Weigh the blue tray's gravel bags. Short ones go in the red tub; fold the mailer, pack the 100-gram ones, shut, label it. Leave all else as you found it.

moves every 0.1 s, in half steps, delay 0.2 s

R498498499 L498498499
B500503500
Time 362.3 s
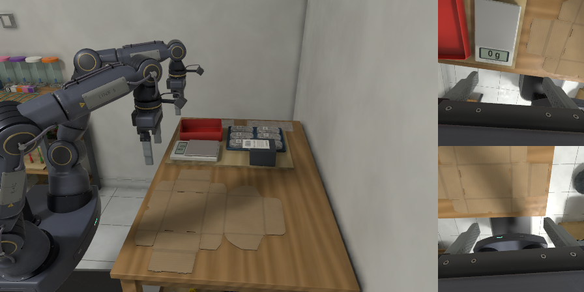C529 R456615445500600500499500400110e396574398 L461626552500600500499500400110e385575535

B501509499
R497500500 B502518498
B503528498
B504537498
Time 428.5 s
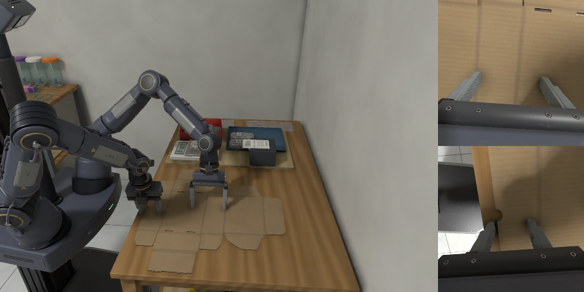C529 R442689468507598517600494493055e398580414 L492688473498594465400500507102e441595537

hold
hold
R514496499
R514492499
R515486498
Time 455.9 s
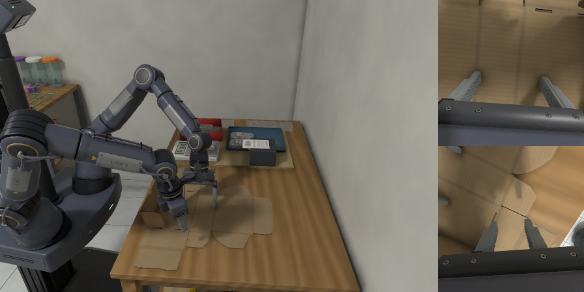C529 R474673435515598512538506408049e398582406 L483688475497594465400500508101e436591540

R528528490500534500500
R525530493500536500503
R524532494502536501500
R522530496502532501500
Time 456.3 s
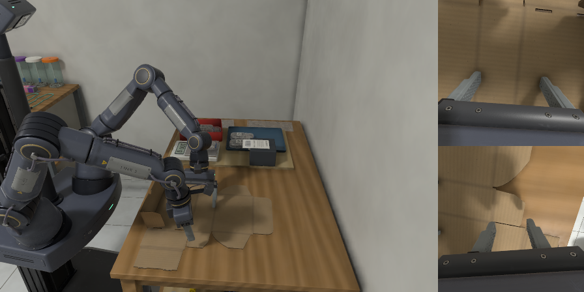C529 R481679433517598509512507401055e403585409 L483688475497594465400500508101e436591540

R515520495500520500500
hold
hold
hold
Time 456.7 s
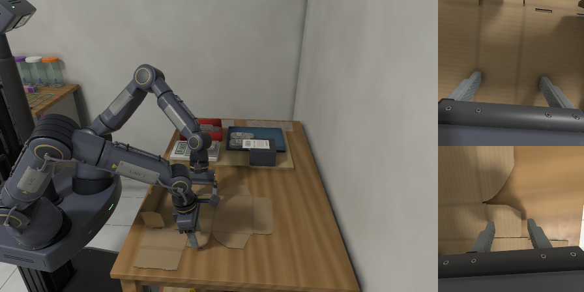C529 R485684432518598506493507400055e408587413 L483688475497594465400500508101e436591540

hold
hold
R497500500
hold
R498500499
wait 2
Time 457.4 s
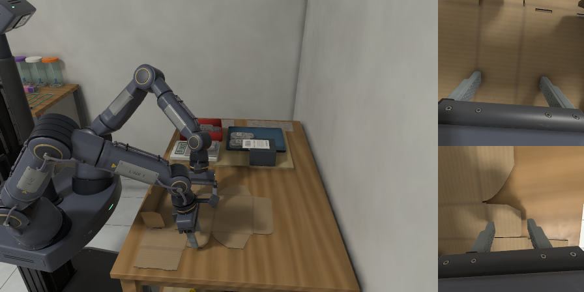C529 R484684432518598506494507400055e408587413 L483688475497594465400500508101e436591540

R497518500500504500500
R496534505500506500500
R498526511
R500510516
R500504521
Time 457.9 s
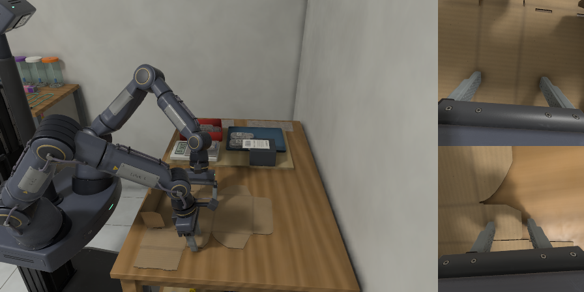C529 R484688433518598505491507401055e409588413 L483688475497594465400500508101e436591540

R500504521
R501502517
R501500514
R500488516
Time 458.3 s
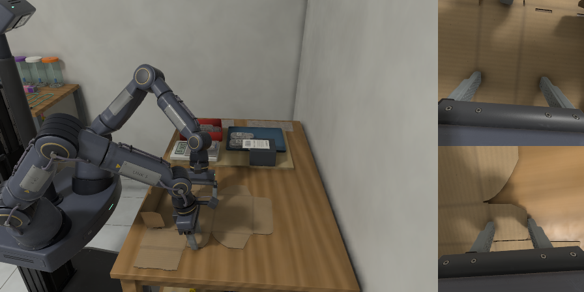C529 R484689435518598504491506401056e410588416 L483688475497594465400500508101e436591540

R500472518
R500464524
R500464530506500500500
R501470535
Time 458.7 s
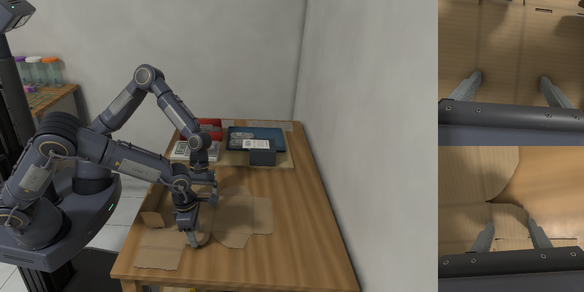C529 R484685435518598503491505401057e409587416 L483688475497594465400500508101e436591540

R501476538
R501488533
hold
hold
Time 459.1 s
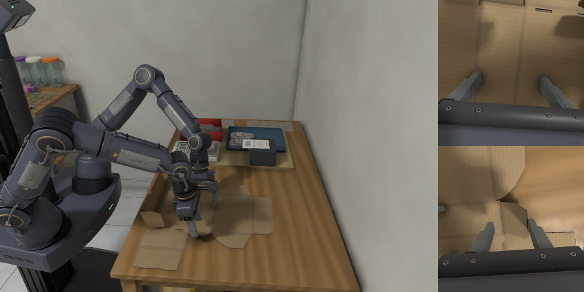C529 R484678439518598503490505401057e407585418 L483688475497594465400500508101e436591540

hold
R498506499514500499500
R497502482523500499497
R497504468528500498500
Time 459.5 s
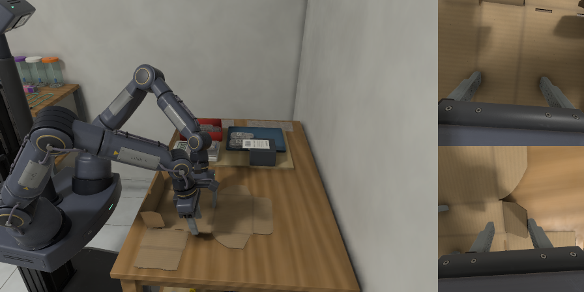C529 R484677439518598503491505401057e407585418 L483688475497594465400500508101e436591540

R498506463531500498496
R497518470531500498500
R497526482530500497500
R499528492530500497497
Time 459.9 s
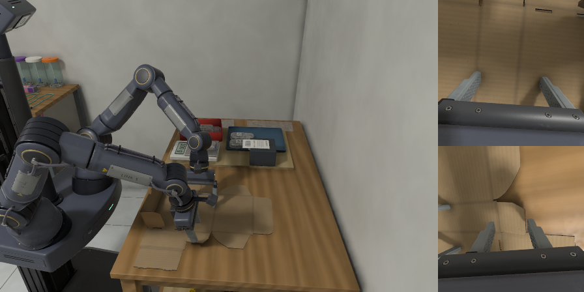C529 R484679433520595523491525404052e405587407 L483688475497594465400500508101e436591541

R500524500528500498493
R501502520523500499500
R502478540515500498500
R503458551510500498500
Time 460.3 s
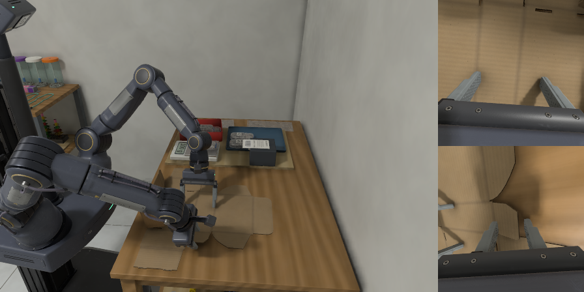C529 R484684432521588542491545411044e405593396 L483688475497594465400500508101e436591540

R504452556
R505464561
R506480566
R506506569
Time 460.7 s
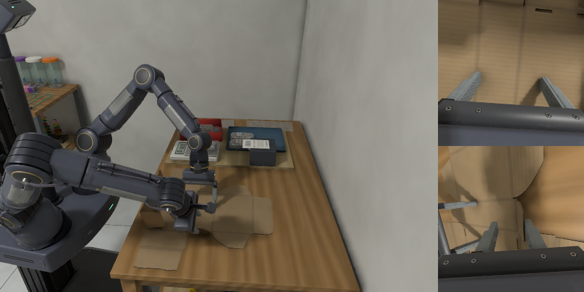C529 R485676442522585547492550414044e404591397 L483688475497594465400500508101e436591540

R505526563
R505546549
R502556537
R501538520
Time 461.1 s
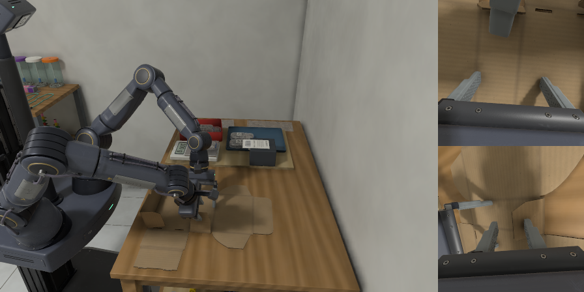C529 R486678456522585547492550414044e408591404 L483688475497594465400500508101e436591540

R500512506
R500504500 L500500500500500500500
hold
hold
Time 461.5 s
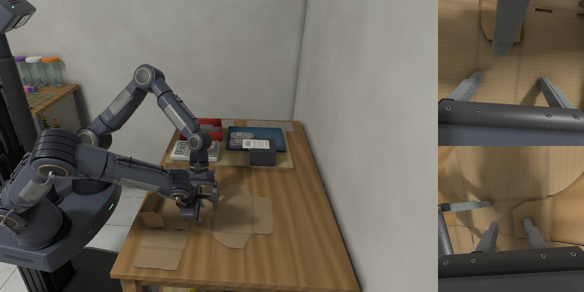C529 R486683459522585547492550414044e411593405 L483688475497594465400500508102e436591540

hold
hold
L473486500503500500496
L448472502506500500484
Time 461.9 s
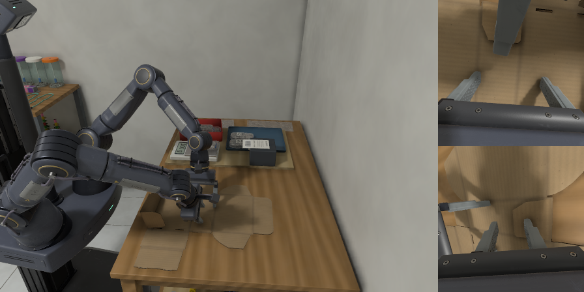C529 R486683459522585547492550414044e411593405 L483688475497594465400500508102e436591541

L424476505507502498500
L415494508511502499482
L430514507511502499500
R498496499 L449526503508500499500
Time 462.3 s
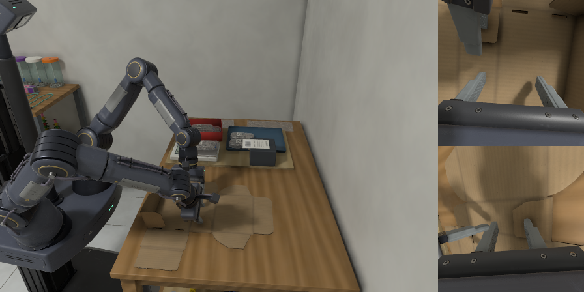C529 R486683459522585547492550414044e411593405 L471684476497595469400500509080e429585541

R498470485497500500500 L473528503
R497440468494500500500 L489522501
R493420462486500501500 L496524502
R490418460476500503491 L496532502
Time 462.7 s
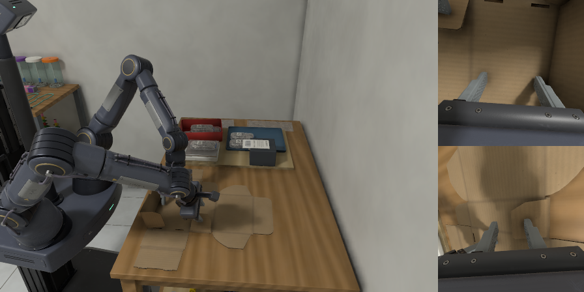C529 R486679457522586546492549413044e410592405 L462688477498597474400500509080e425582539

R476446439472500502500
R462486413473500503482 L496532502
R454512401476500503500
R453518400476500503482
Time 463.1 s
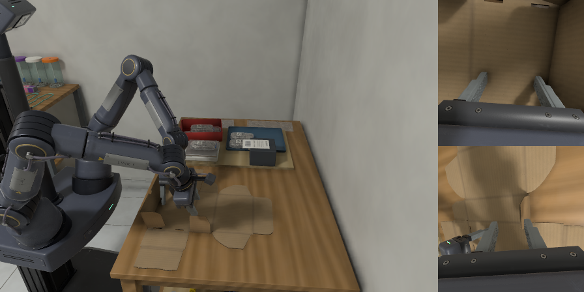C529 R482666445521593531491533406043e401583408 L462688477498596474400500509080e426582539

R453518402477500501500
R451522404477500501491
R446534410476500503500
R443548420478500504492
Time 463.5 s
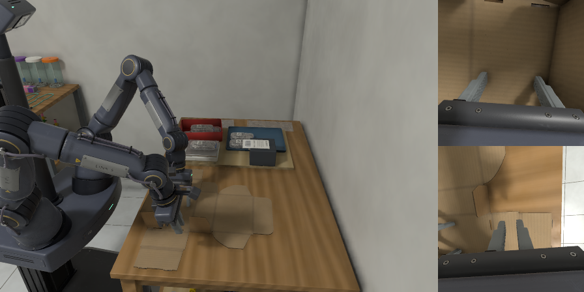C529 R472669424520597515491517402011e392579405 L462688477498596474400500509080e426582539

R440558429478500504500
R442560441479500503500
R462538467486500501500
R488512489
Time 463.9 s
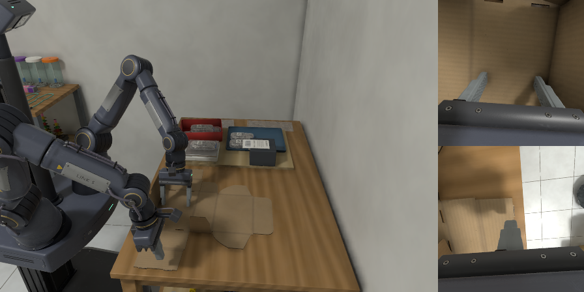C529 R460680407517598499491500400000e386577403 L462688477498596474400500509080e426582539

hold
hold
hold
hold
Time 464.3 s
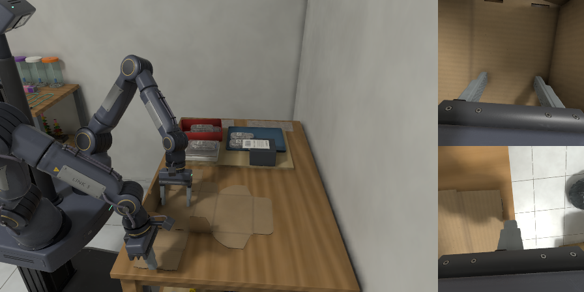C529 R456683404517598495491496401000e386577403 L462688477498596474400500509080e426582539

R502500501
hold
R502500501
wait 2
R500514500
R500528497
R498530496
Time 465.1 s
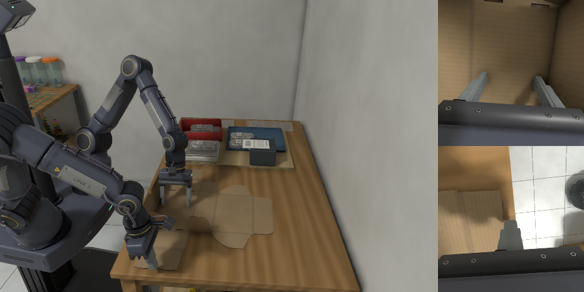C529 R457684404517598495491496401000e386577403 L462688477498596474400500509080e426582539

R499520502
R499510510
R501502517
R503502521
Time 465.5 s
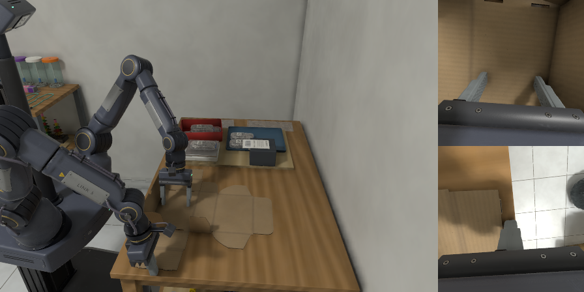C529 R457689404517598495491496401000e389578403 L462688477498596474400500509080e426582539

R503502521
R503502521
L496532499500502500500
hold
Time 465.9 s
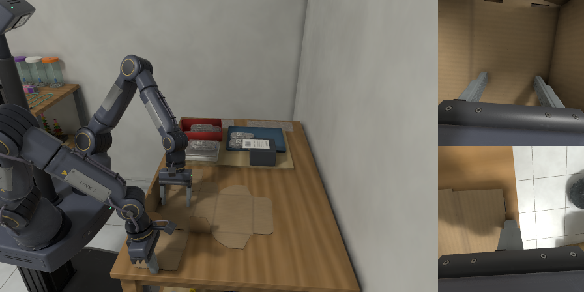C529 R457689406517598493490495401000e390578405 L462688477498597474400500509080e426582539

hold
R503498518508498499500
R503492518513498498500
R503484521
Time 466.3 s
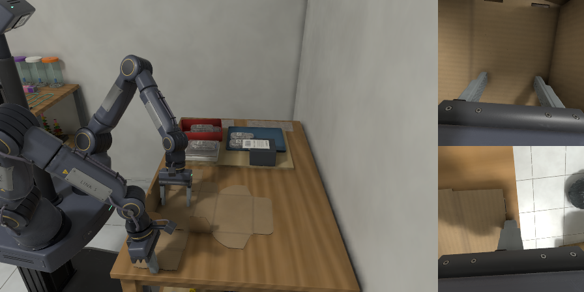C529 R457689406517598493490494401000e390578405 L462688477498597475400500509080e426582539

R503478524
R503472527
R503468530
R504466535
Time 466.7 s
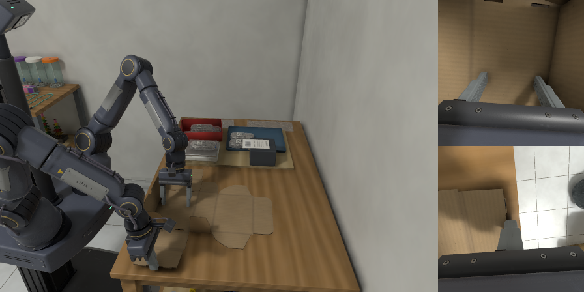C529 R457686406517598496490497401000e388577404 L462688477498597475400500509080e426582539

R504466541
R505466549
R506472551
R503480524 L496532502
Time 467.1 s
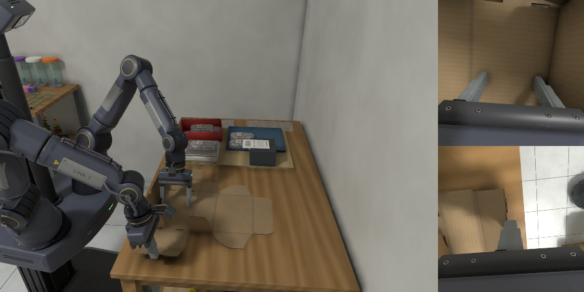C529 R457678411518598497491498400000e384575405 L462688477498597474400500509080e426582539

hold
hold
hold
hold
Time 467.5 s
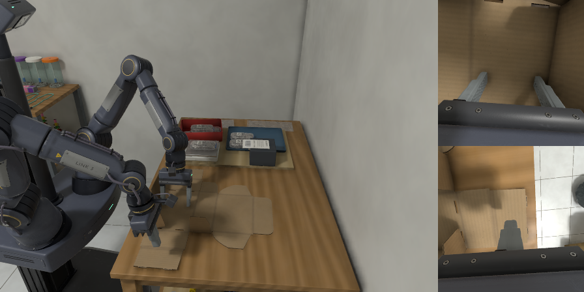C529 R458675416518598498491499400000e383574406 L462688477498597474400500509080e426582539

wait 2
R500512470507500501500 L495532488
R498524439513500501500 L494532473
R495530424517500499500 L493532459
R495530427515500498500 L493532454
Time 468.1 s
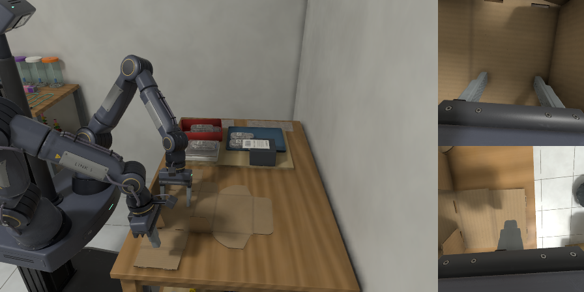C529 R458675414518598500491501400000e383575405 L462688477498597474400500509080e426582539

R500498506499500502500 L500500500500500500500
hold
hold
hold
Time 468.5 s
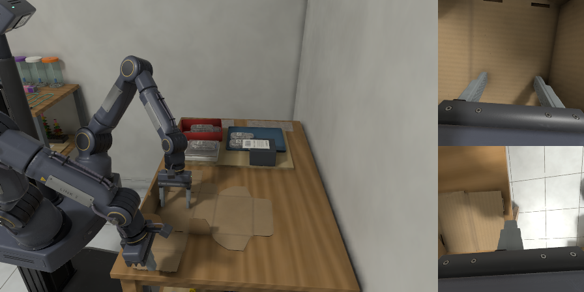C529 R457680404517598507491509401000e383577400 L462688475497597477400500509080e426582537

hold
R496512475508500497500 L498504499
R494526447515500495500 L498508496
R493532435518500497500 L498508485
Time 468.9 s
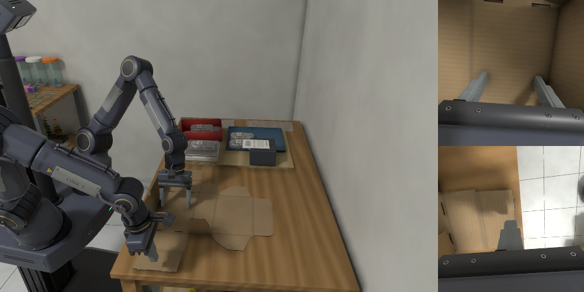C529 R457678407517598505491507401000e382576401 L462688475498597476400500509080e426582537

R493530441518500497500 L497508476
R496518462 L497508470
L495508472
L495508472
